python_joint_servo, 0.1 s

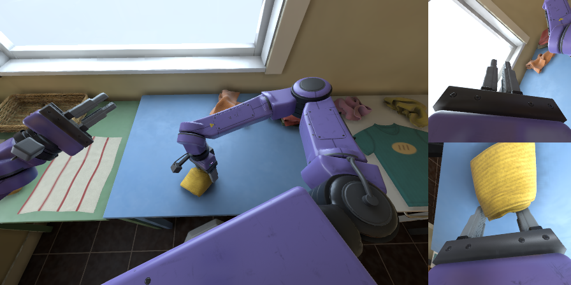R joints 88 38 77 121 61 104 -64, 331 -99 859, -23 -10 -97, 88 40 -25, 60. L joints 105 80 79 133 -165 15 -172, 456 85 1182, 40 -91 7, -38 -24 -89, 14. Torso joints 732. Base. Head -24 57. Camera 114 -28 1434, 49 -22 -84, -41 -91 0
right.servo_j([1.534, 0.659, 1.345, 2.108, 1.067, 1.816, -1.124])
right.gripper.move(0.060)
left.servo_j([1.831, 1.390, 1.375, 2.328, -2.872, 0.264, -2.999])
left.gripper.move(0.014)
torso.move(0.732)
base.move(0.000, 0.000, 0.000)
head.move(-0.419, 1.002)

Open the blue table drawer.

right.servo_j([1.553, 0.720, 1.330, 2.122, 1.062, 1.809, -1.168])
right.gripper.move(0.063)
left.servo_j([1.831, 1.389, 1.375, 2.329, -2.872, 0.263, -2.998])
